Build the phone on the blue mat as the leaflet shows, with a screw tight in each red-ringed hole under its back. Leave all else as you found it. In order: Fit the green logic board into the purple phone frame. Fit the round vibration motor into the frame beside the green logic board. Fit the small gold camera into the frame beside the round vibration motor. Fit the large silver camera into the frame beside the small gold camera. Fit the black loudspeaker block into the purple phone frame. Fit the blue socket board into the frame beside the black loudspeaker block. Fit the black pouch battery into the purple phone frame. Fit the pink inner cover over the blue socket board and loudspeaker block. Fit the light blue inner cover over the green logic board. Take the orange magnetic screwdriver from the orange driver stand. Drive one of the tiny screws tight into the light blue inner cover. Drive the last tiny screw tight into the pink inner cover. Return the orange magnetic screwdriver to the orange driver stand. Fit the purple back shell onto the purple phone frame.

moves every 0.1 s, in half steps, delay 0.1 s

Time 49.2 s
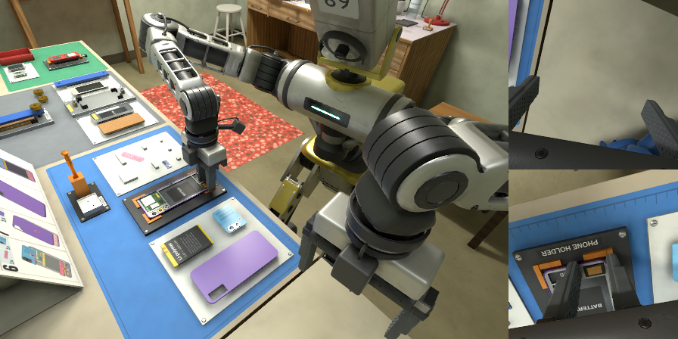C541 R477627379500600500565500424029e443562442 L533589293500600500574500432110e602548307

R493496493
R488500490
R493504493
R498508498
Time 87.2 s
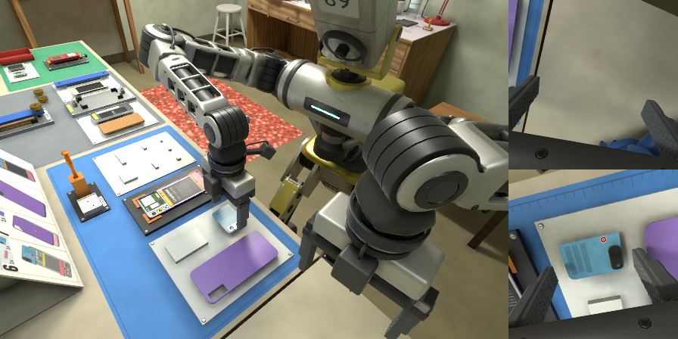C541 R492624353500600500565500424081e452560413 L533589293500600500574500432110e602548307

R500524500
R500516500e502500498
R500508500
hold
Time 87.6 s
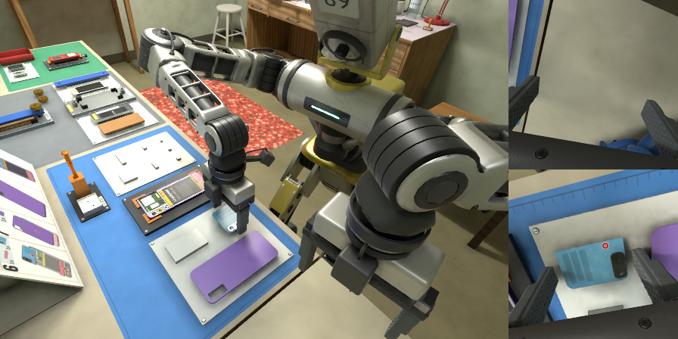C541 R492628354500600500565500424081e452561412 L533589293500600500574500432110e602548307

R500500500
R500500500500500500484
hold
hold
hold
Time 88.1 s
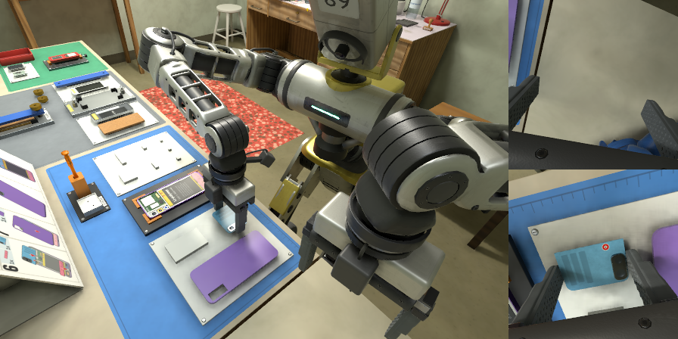C541 R492629354500600500565500424068e452561412 L533589293500600500574500432110e602548307

R500498500
R500494500500500500496
R500488500
R500484500
R500484500
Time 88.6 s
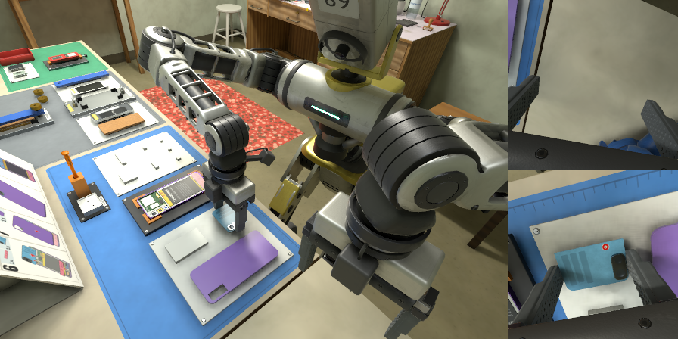C541 R492628354500600500565500424068e452561412 L533589293500600500574500432110e602548307

R500490500
R500496500
R500498500
hold
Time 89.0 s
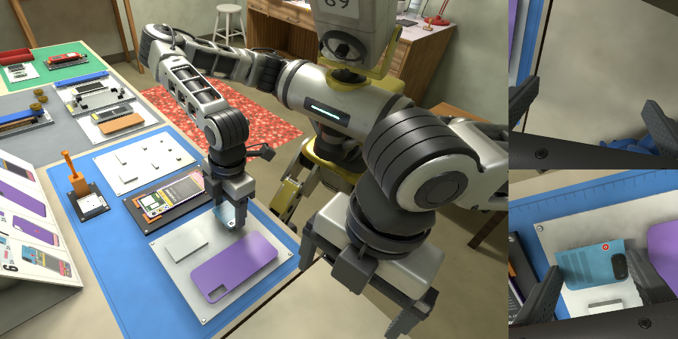C541 R492625354500600500565500424068e452560413 L533589293500600500574500432110e602548307

hold
hold
R480496504
R457492509
R435494511
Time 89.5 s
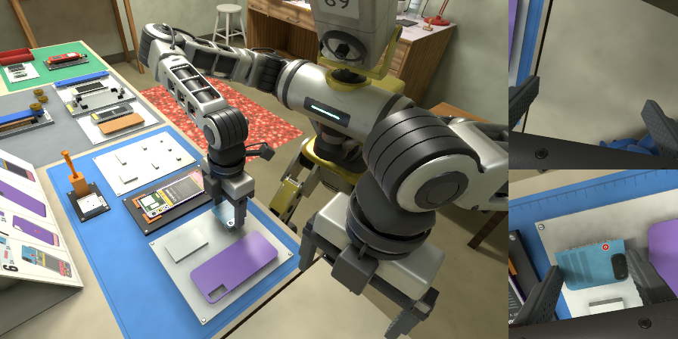C541 R490624354500600500565500424068e452560414 L533589293500600500574500432110e602548307

R421498514
R416500517
R414500518
R415500515e486506540
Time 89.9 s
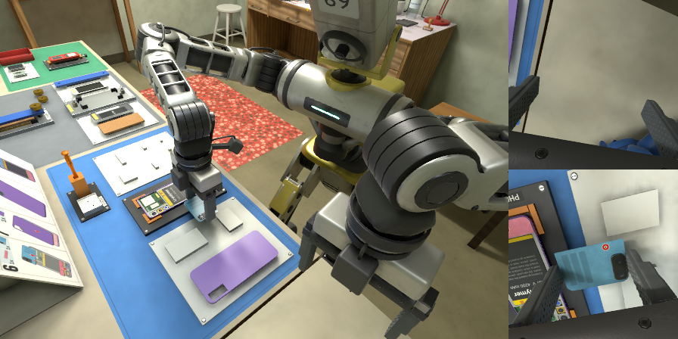C541 R474623357500600500565500424068e447562423 L533589293500600500574500432110e602548307

R417502515e489504537
R426504515
R437506513
R455508509
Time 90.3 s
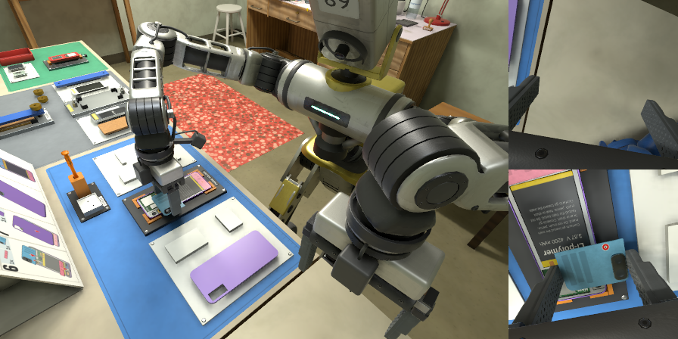C541 R456624361500600500565500424068e444564432 L533589293500600500574500432110e602548307

R471510506
R486512503
R496510499
hold
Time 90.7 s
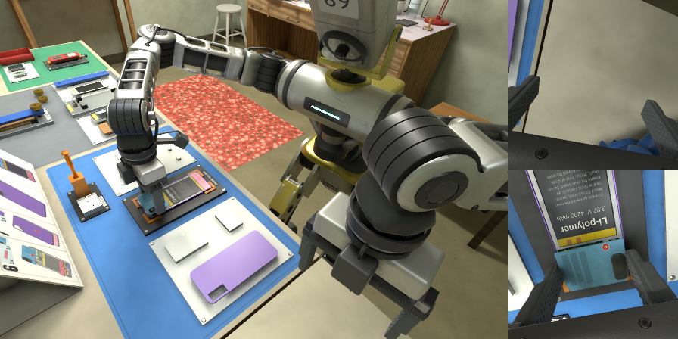C541 R449626362500600500565500424068e443566434 L533589293500600500574500432110e602548307

hold
R502500500
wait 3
R502502502
R502504502
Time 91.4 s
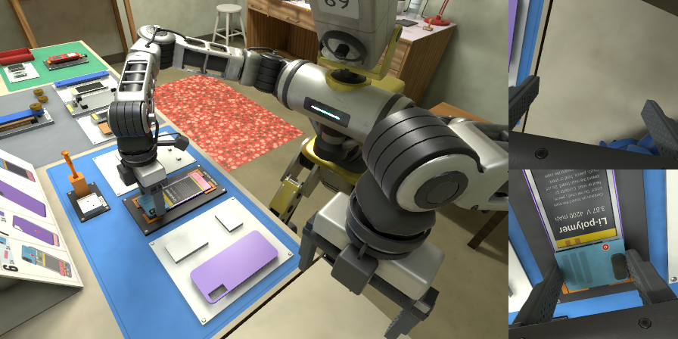C541 R449627362500600500565500424068e443567433 L533589293500600500574500432110e602548307

R500504500500500500510
R500502500500500500507
R500500500
hold
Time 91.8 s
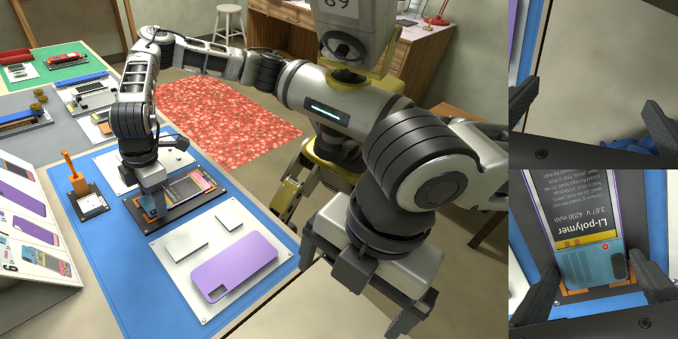C541 R449627362500600500565500424075e443567434 L533589293500600500574500432110e602548307

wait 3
R500494500
R500488500500500500460
R498490500500500500460
R496498503500500500460
R498502502500500500475
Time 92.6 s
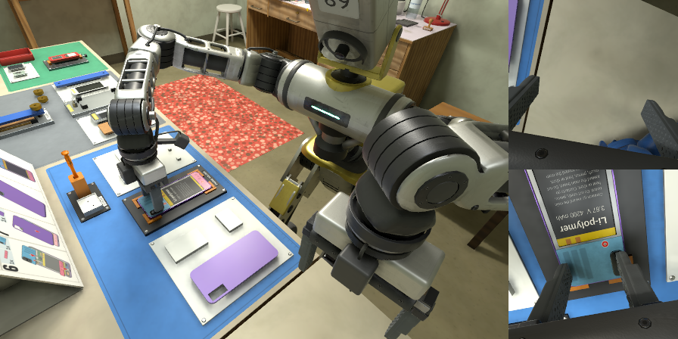C541 R449626362500600500565500424049e443566434 L533589293500600500574500432110e602548307

R500502500
R500506500
R500512500
R500518500
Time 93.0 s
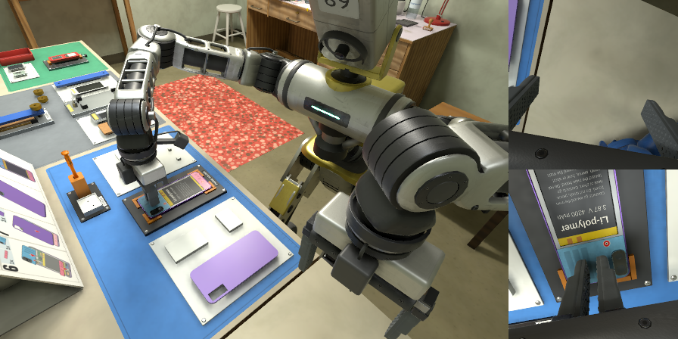C541 R449626362500600500565500424010e443567434 L533589293500600500574500432110e602548307

R500520500
R500528500
R500532500
R500532500
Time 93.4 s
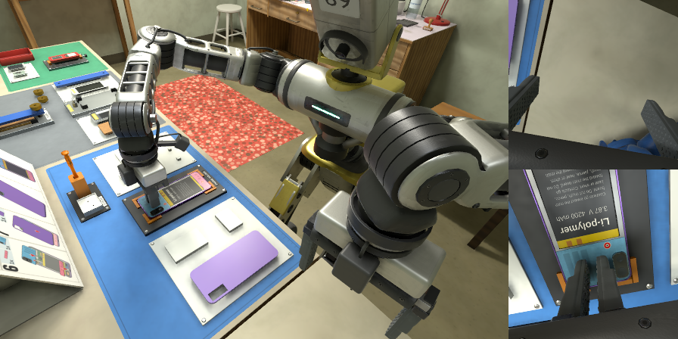C541 R449627362499600500565500424010e442567434 L533589293500600500574500432110e602548307

hold
hold
R500514500
R498498500
R490488502
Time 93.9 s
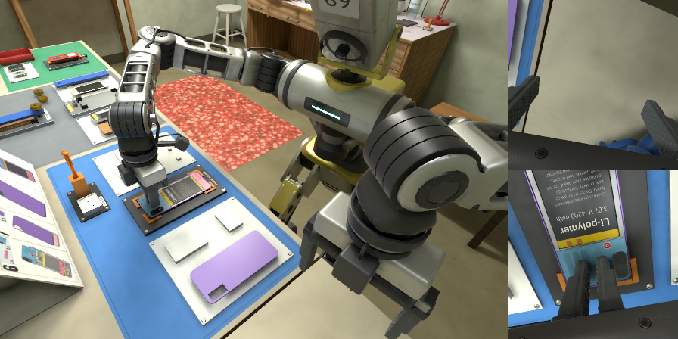C541 R449627362500600500565500424010e442567434 L533589293500600500574500432110e602548307

R481478506498500500508
R468476513
R451478518500500500507e500490518
R431476524
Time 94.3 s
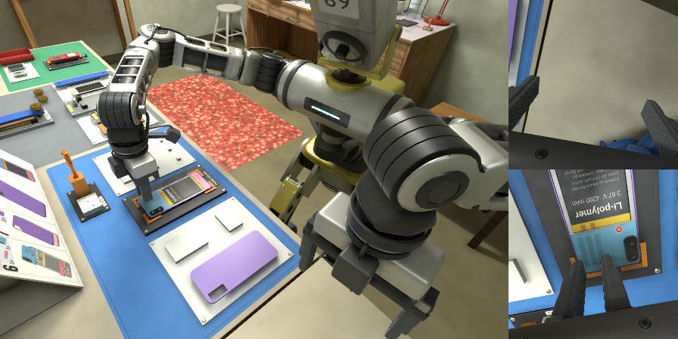C541 R443623364500600500565500424025e442567436 L533589293500600500574500432110e602548307

R416470529500500500508
R411468533
R411470533500500500503
R422474528
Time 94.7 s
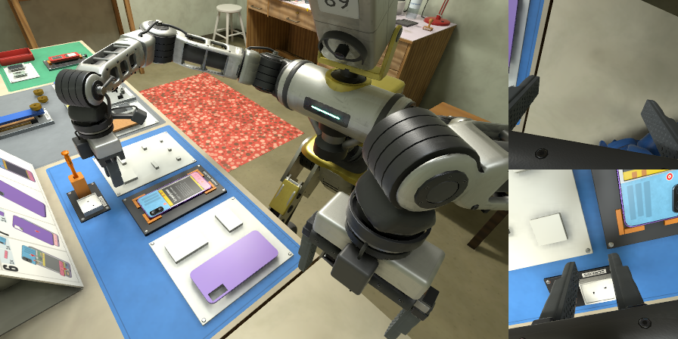C541 R425617371500600500565499424036e442566441 L533589293500600500574500432110e602548307

R439478521
R458486515
R475492509
R489496504
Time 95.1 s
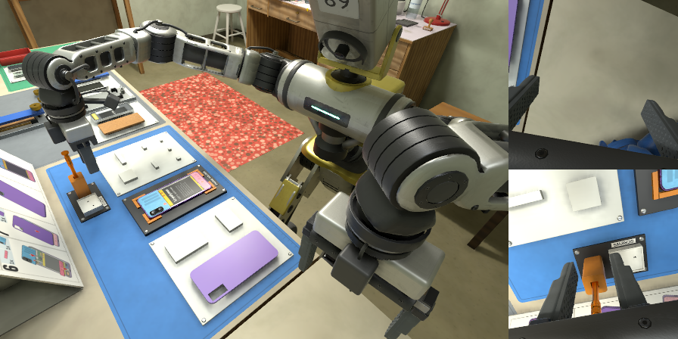C541 R413612375501600500565499424036e442566441 L533589293500600500574500432110e602548307

hold
hold
hold
R487500488
R475500479
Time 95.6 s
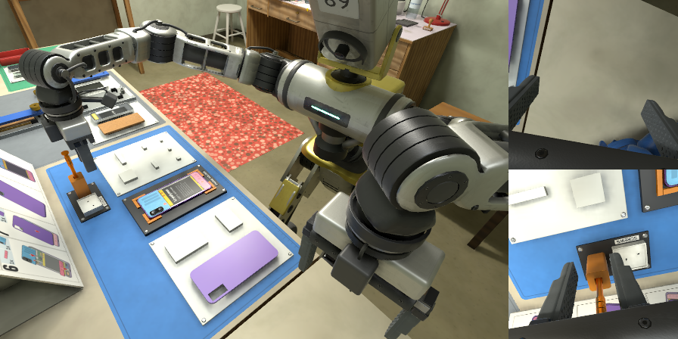C541 R412612376500600500565500424036e442566441 L533589293500600500574500432110e602548307

R475502477
R480502482
R485500489
R491500494
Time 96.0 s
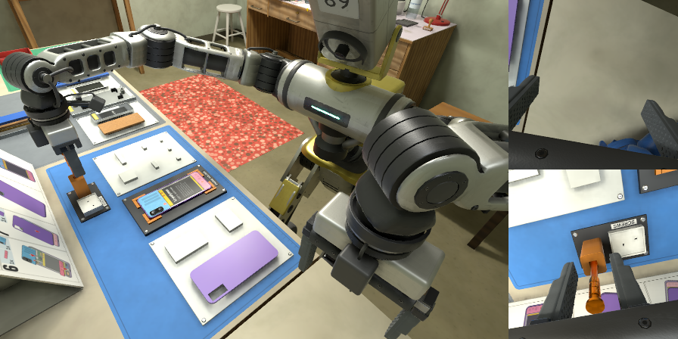C541 R407612371501600500565499424036e443566433 L533589293500600500574500432110e602548307

hold
hold
R500500500500500502464
hold
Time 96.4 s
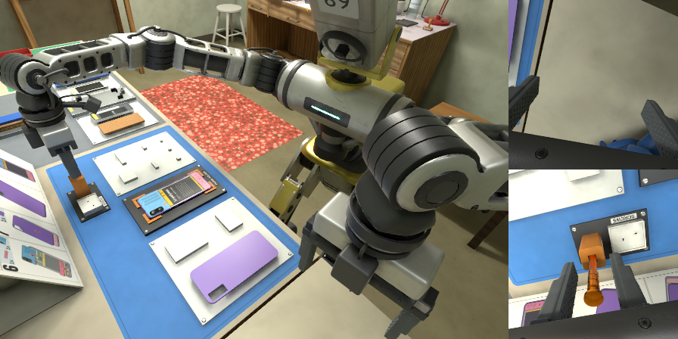C541 R406612370500600500565500424036e443566431 L533589293500600500574500432110e602548307

hold
hold
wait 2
R500490500
R500478500
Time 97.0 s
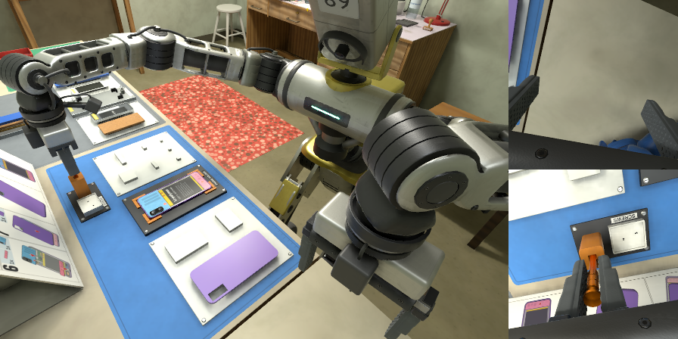C541 R406612370500600500565500424013e443566432 L533589293500600500574500432110e602548307

R500462500
R500450500
R502446500
R502448498
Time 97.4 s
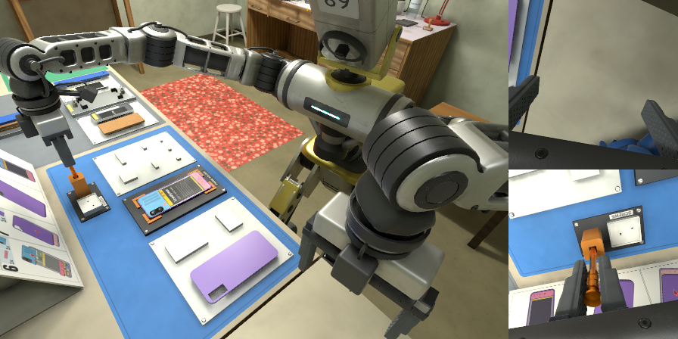C541 R405606370500600500565500424013e444563430 L533589293500600500574500432110e602548307

R503462495500492500500
R508478490500484500500
R516496480500480500500e505490487
R523508473500480500500
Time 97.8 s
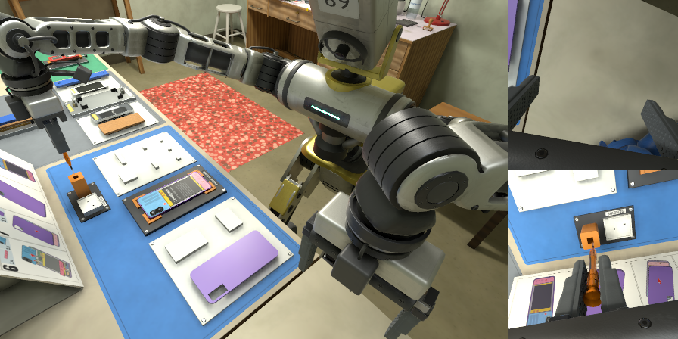C541 R407596369500600500569500428013e446560427 L533589293500600500574500432110e602548307

R525524470500480500500
R521536473500480500500
R515542483500480500500
R508538490500480498500
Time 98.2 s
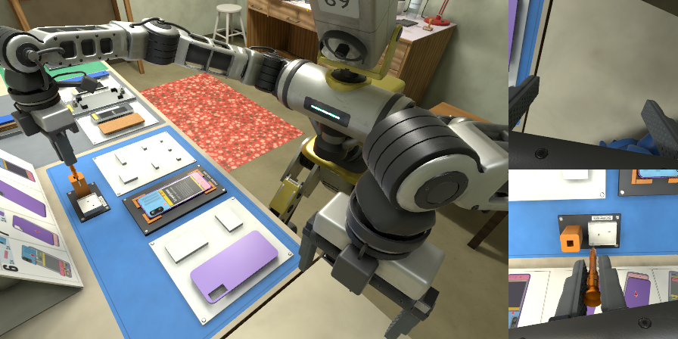C541 R411601363500600500580500440013e447561425 L533589293500600500574500432110e602548307

R502528498500488498500
R500516500
hold
hold
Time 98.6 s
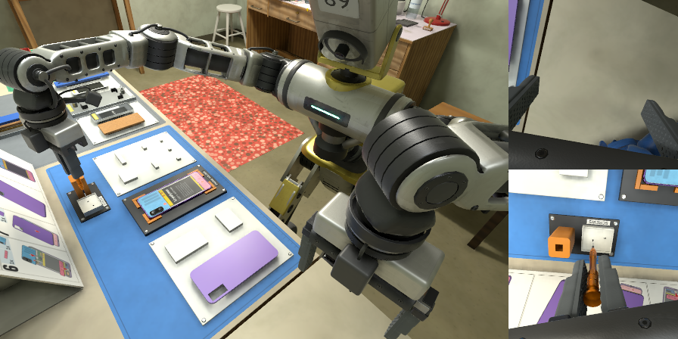C541 R412607362500600500585500448013e446564425 L533589293500600500574500432110e602548307

hold
R500504500
R500508500
R500510500
R500508500
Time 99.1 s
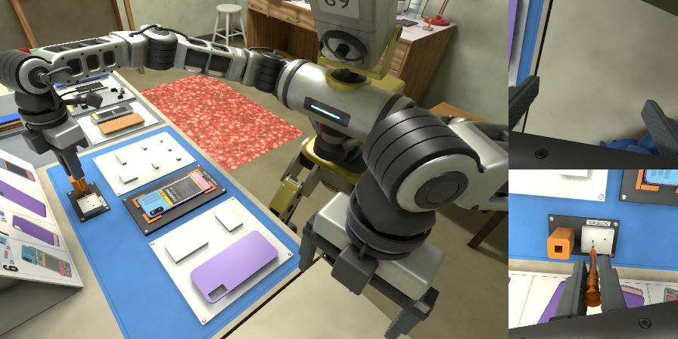C541 R413608362500600500585500447013e445564425 L533589293500600500574500432110e602548307

hold
hold
R500496500
R500492500
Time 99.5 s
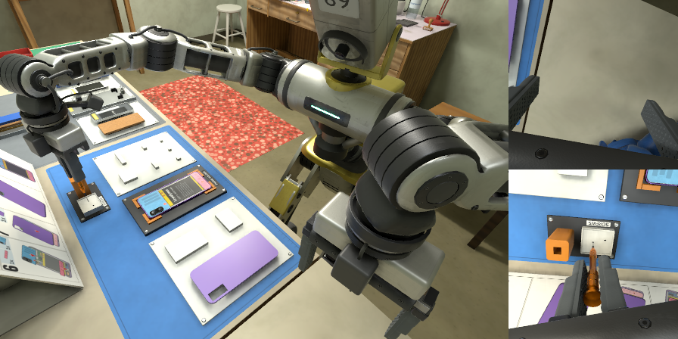C541 R413609362500600500585500447013e445564426 L533589293500600500574500432110e602548307

R502490500
R500490500
R500494500
hold
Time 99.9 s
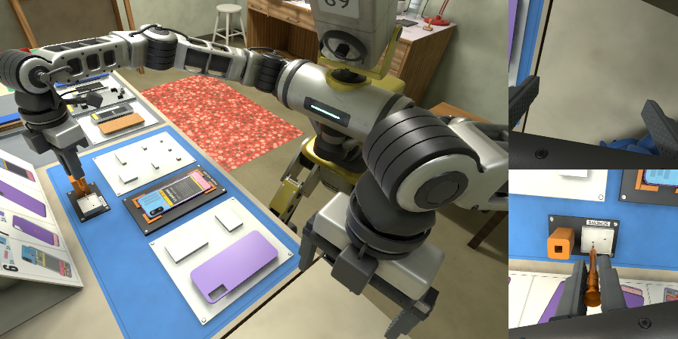C541 R413607362500600500585500447013e445564425 L533589293500600500574500432110e602548307

hold
hold
R520494500500496500500
R543488499500490500500
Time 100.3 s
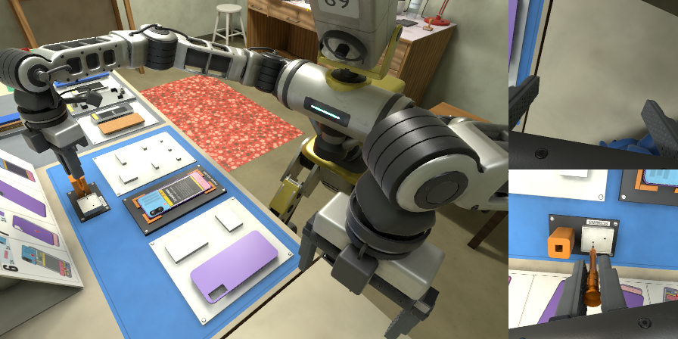C541 R413607362500600500585500447013e446564425 L533589293500600500574500432110e602548307

R563488499500486500500
R578494500500484500500
R584498501500482500500
R586500499500482498500e501486516
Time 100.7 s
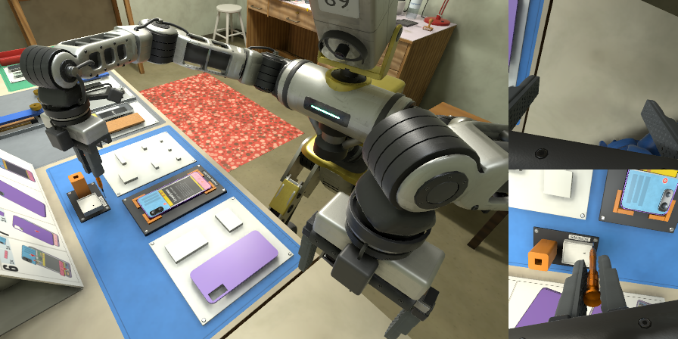C541 R423605362500600500589500455013e445562431 L533589293500600500574500432110e602548307

R586502499502482498500e502488510
R582502500502482500500e502492502
R571504500500486500500
R561508500500488498500
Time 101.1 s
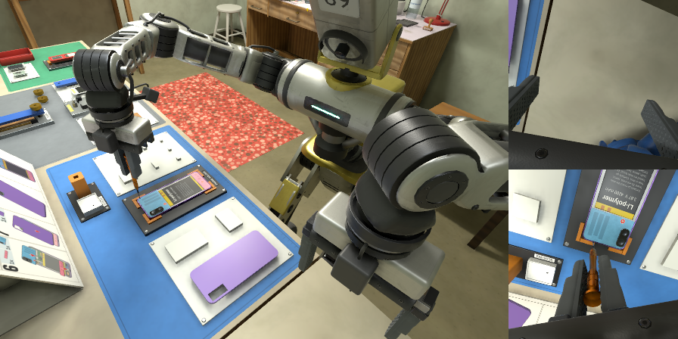C541 R442605362500600500595500467013e445559433 L533589293500600500574500432110e602548307

R545510499500490498500
R531510500500494500500
R516508501500496500500
R504508499
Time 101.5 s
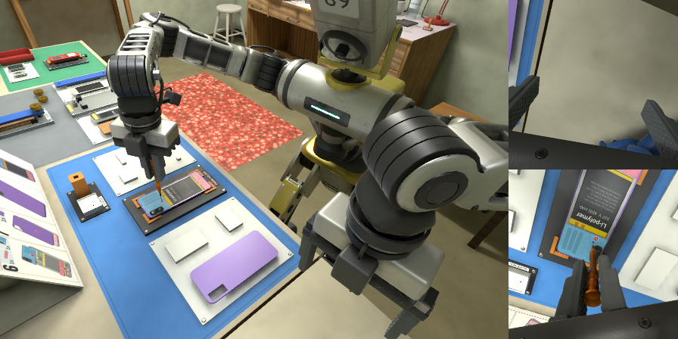C541 R454607362500600500597500476013e445559433 L533589293500600500574500432110e602548307

hold
hold
hold
hold
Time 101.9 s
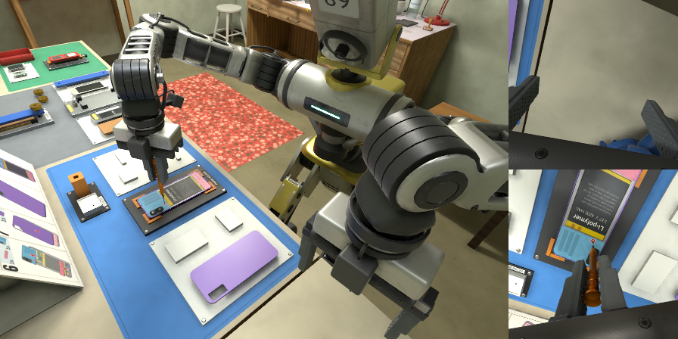C541 R455608362500600500597500477013e445560433 L533589293500600500574500432110e602548307

R500500502
R500502502
hold
R500502500
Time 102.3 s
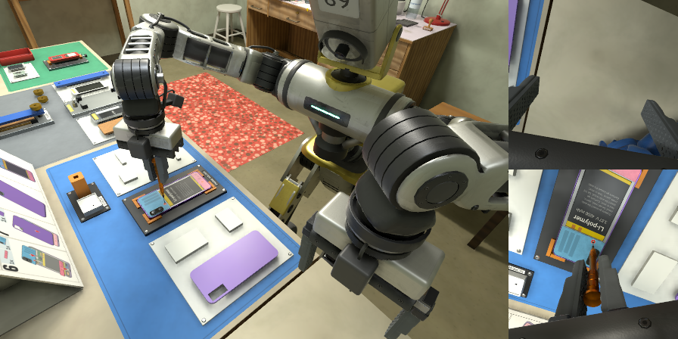C541 R455608362500600500597500477013e445560433 L533589293500600500574500432110e602548307

hold
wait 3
R500502500
R500504500
R500506500
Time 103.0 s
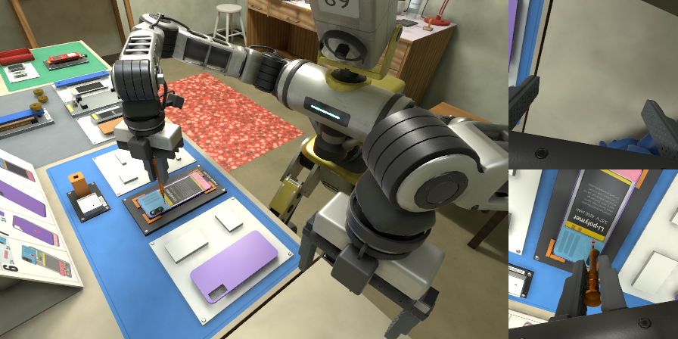C541 R455609362500600500597500477013e445560433 L533589293500600500574500432110e602548307

hold
hold
hold
R500504500500546500500
R500504500500594500500e504488501
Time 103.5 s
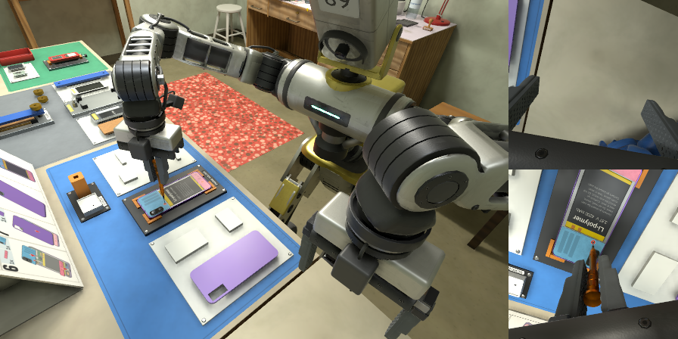C541 R455609362500600500597500477013e445560433 L533589293500600500574500432110e602548307

R500504498500608500500
R498504498500610500500
R498504500500610500500e507484503
R498504500500610498500
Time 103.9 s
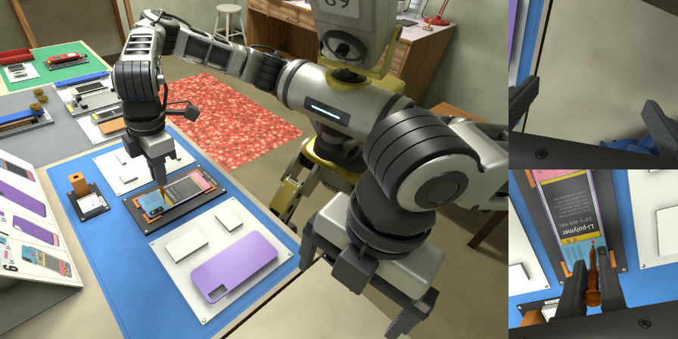C541 R455609362499600500555500416013e446558433 L533589293500600500574500432110e602548307

R500504500500610500500
R500504500500610500500e506484501
R500504502500610500500
R498504502500610500500e509480502
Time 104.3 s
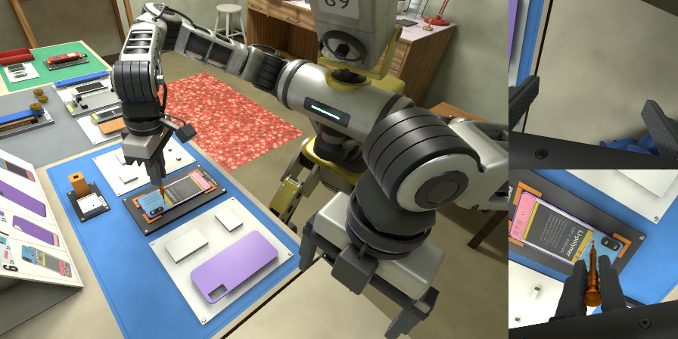C541 R455609362500600500475500403013e447554434 L533589293500600500574500432110e602548307

R498504502500610500500
R500504502500610500500
R500504502500610500500e512480500
R502504500502610500500
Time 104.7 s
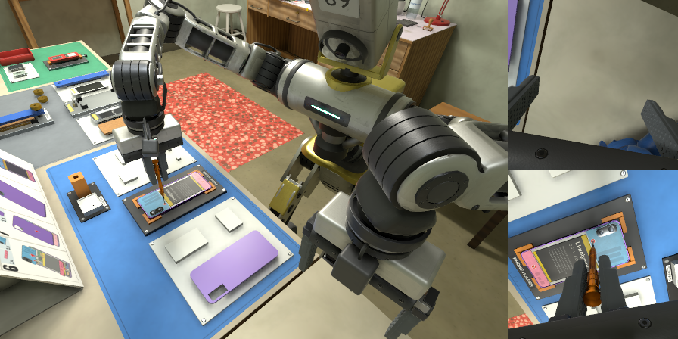C541 R455609362500600500412500453013e449550434 L533589293500600500574500432110e602548307

R502504500502610500500
R502504500500610500500
R502504502500610500500e514476499
R502504500500610500500e510484498
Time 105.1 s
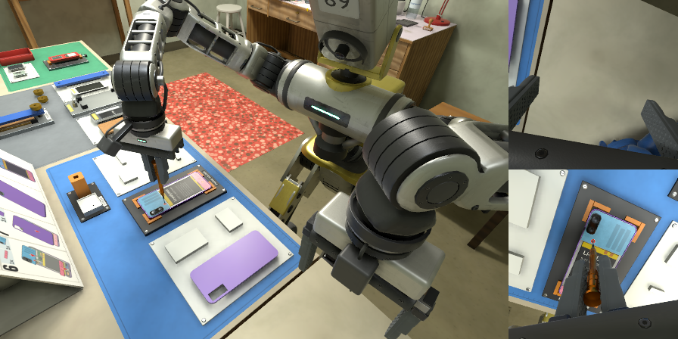C541 R455609362500600500403500523013e452546434 L533589293500600500574500432110e602548307

R500504500500610500500
R500504498500610498500e502500498
R500504498500610500500e500502498
R500504498500602500500e500502498
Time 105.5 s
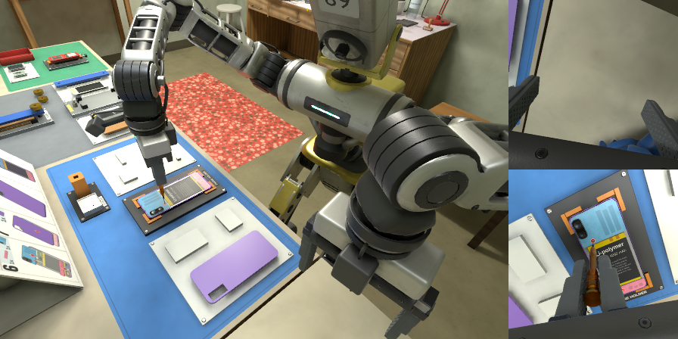C541 R456609362500600500461500592013e453543433 L533589293500600500574500432110e602548307

R500500500500564500500
R500496500500516500500e492510502
R500494500500458500500
R500496502500412500500
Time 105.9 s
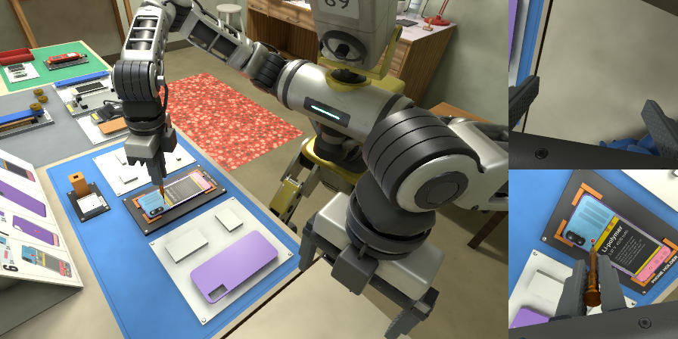C541 R456609362500600500508500600013e453544433 L533589293500600500574500432110e602548307

R500498502500394500500
R498500500500392500500
R498500500500392500500e492516500
R498500500500392500500
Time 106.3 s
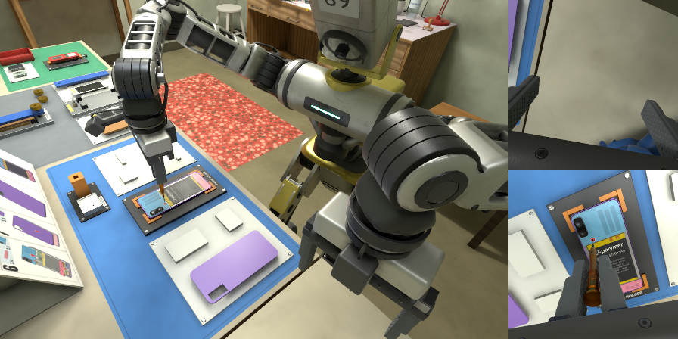C541 R456608362500600500447500585013e449549434 L533589293500600500574500432110e602548307

R498500500500392500500
R498500500500392500500
R500500500500390500500e494512499
R500500500500390500500
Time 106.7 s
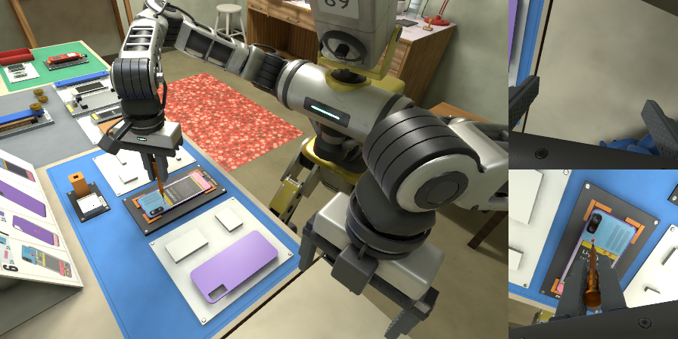C541 R455608362500600500402500519013e447553434 L533589293500600500574500432110e602548307

R500500500500392500500
R498502500500392500500e496510499
R498500498500392500500
R500498498500392500500e497508496
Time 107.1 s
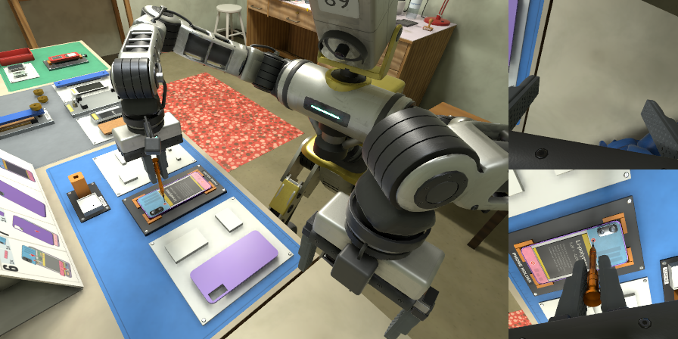C541 R455608362500600500427500432013e446556434 L533589293500600500574500432110e602548307

R500500498500390500500
R500500500500390500500
R500500500500392500500e496512499
R500500498500392500500
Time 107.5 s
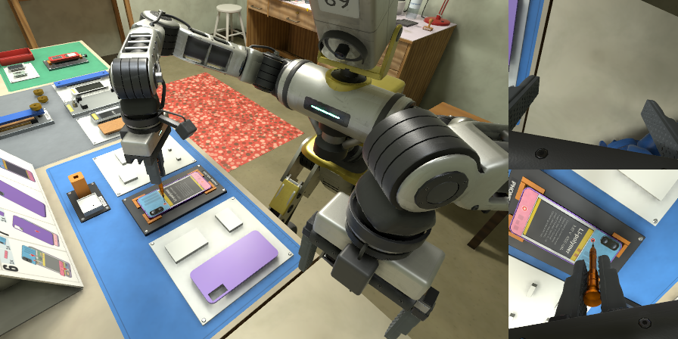C541 R455608362500600500501500400013e445559433 L533589293500600500574500432110e602548307

R502500498502390500500
R502500498500390500500
R502502500500392500500e498508498
R502502500500400500500
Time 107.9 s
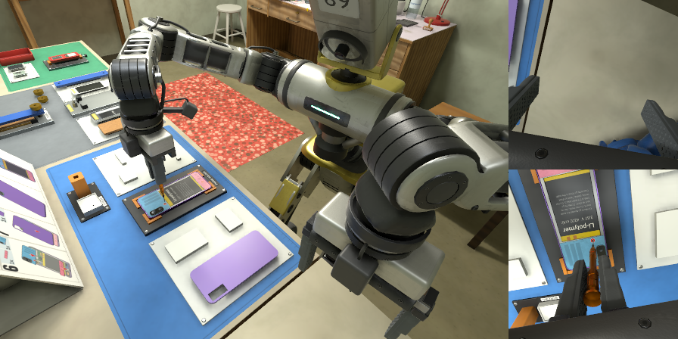C541 R455608362500600500575500434013e444562432 L533589293500600500574500432110e602548307

R502502498500436500500
R500502500
hold
hold
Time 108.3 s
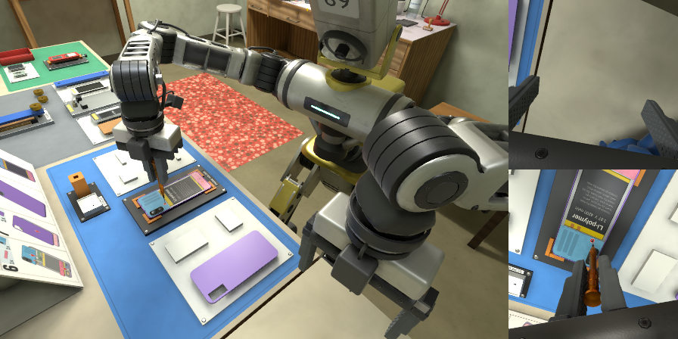C541 R455608361500600500597500476013e444563432 L533589293500600500574500432110e602548307

hold
R498502500
hold
R500502500
R500504500500498500500
